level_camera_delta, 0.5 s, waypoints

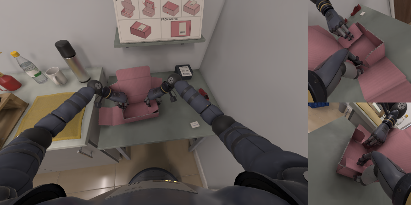R -3 610 429, -3 100 4, -100 -2 -8, 38, tips 17 21 124, 23 72 125, 6 76 125, -10 42 56, -22 42 51. L -199 627 416, 0 100 1, -99 0 -15, 0, tips 14 -37 124, 24 -50 125, 7 -50 124, -10 -43 56, -22 -42 51. Base. Head -3 54. Camera 672, 0 81 59, 100 0 0

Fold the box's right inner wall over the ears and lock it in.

R506502502498500498485t502534488i499487496m500481494r500501500l501500501 L499502500498500500500t502481493i497510496m499505497r500501501l501500500 B500500500 E499500
